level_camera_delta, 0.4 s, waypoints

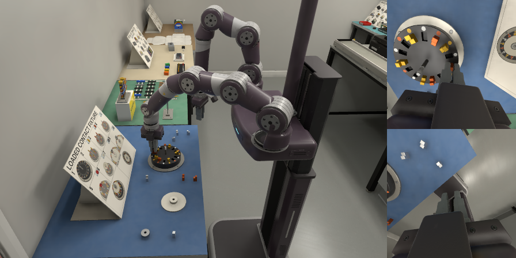R 35 756 1229, 1 100 0, 47 0 88, 14. L -187 815 1036, 0 100 0, -98 0 18, 7. Base. Camera 877, 0 56 83, 100 0 0

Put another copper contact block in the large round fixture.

R500500500500500500500 L501501500500500500515 B500500500
